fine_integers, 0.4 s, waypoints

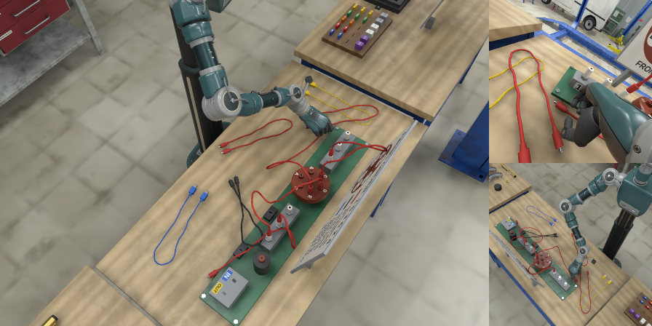R 495 -38 828, 7 20 -98, 99 -9 5, 12, tips 17 28 106, 17 66 108, 6 43 74, -10 40 66, -21 39 60. Base. Camera 782 -1017 2181, -30 44 -85, 87 49 -5
49546,-3778,82849,-22294,-20486,-2875,1162,1742,2788,10647,1736,6599,10772,611,4301,7373,-955,4034,6601,-2111,3883,5962,0,0,0

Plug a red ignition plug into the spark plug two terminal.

50633,-4078,81400,-19546,-22581,-3901,1182,1734,2769,10648,1699,6598,10829,609,4306,7388,-956,4032,6612,-2088,3887,5969,6,4,1
